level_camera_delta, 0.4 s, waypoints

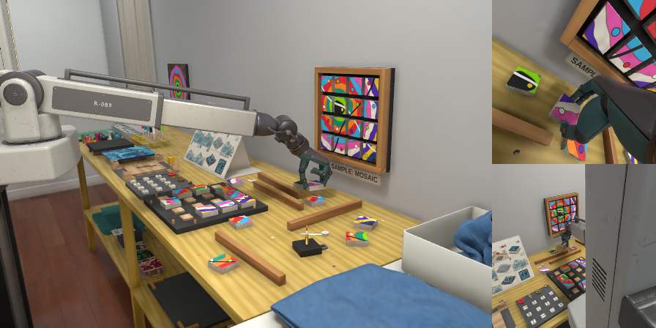R 210 438 1331, 1 100 0, 94 -1 33, 46, tips 15 16 122, 23 77 123, 6 76 123, -8 28 68, -17 30 59. Base. Camera 1289, -1 26 96, 100 4 0

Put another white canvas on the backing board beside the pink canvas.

R468457449500523501485t501524495i499488499m500487497r500500497l500501500 B500500500
